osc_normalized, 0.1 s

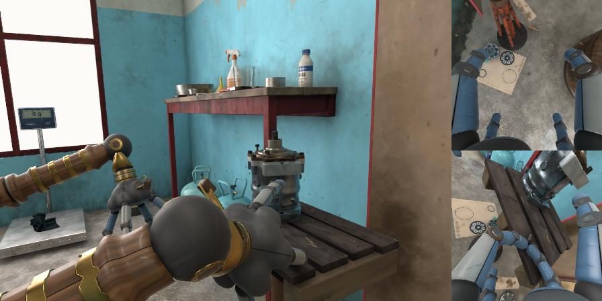R 689 -133 555, 72 50 -48, 57 -82 0, 3, tips 0 -10 163, 123 0 173, 1 12 164, -122 0 174. L 539 245 451, 13 -38 -91, -48 -83 28, 195, tips 0 110 179, 110 0 179, 0 -110 179, -110 0 179. Camera 393 -535 820, 46 88 -15, 88 -47 -3

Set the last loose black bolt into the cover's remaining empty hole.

[-0.001, 0.000, 0.013, 0.000, 0.000, 0.000, 1.00, 0.000, 0.000, 0.000, 0.000, 0.000, 0.000, 0.000, 0.000, 0.000, 0.000, 0.000, 0.000, 0.000, 0.000, 0.000, 0.000, 0.000, 0.000, -1.00, 0.000, 0.000, 0.000, 0.000, 0.000, 0.000, 0.000, 0.000, 0.000, 0.000, 0.000, 0.000]
